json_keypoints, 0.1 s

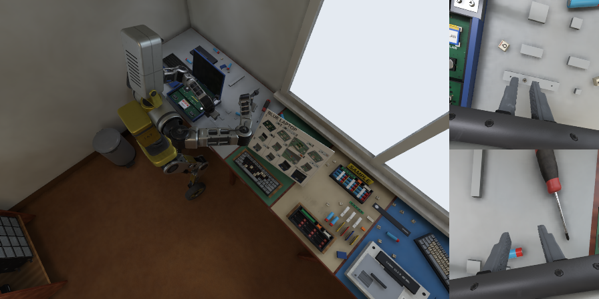R 571 -148 76, 37 14 -92, 35 -94 0, 44. L 348 -48 68, 21 3 -98, 8 -100 -1, 20. Base. Camera -53 -726 1268, 23 34 -91, 79 -61 -2
{"right": {"points": [526.3, -165.0, 186.1, 559.9, -118.1, 76.1, 582.4, -178.1, 76.0]}, "left": {"points": [322.7, -51.6, 185.7, 349.4, -67.8, 68.1, 346.2, -28.2, 68.6]}, "base": [0.0, 0.0, 0.000]}

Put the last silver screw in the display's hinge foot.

{"right": {"points": [577.6, -187.0, 185.0, 612.3, -136.3, 77.1, 637.9, -195.1, 76.7]}, "left": {"points": [322.7, -54.2, 181.7, 349.3, -71.7, 64.3, 346.4, -32.0, 64.5]}, "base": [0.0, 0.1, 0.000]}
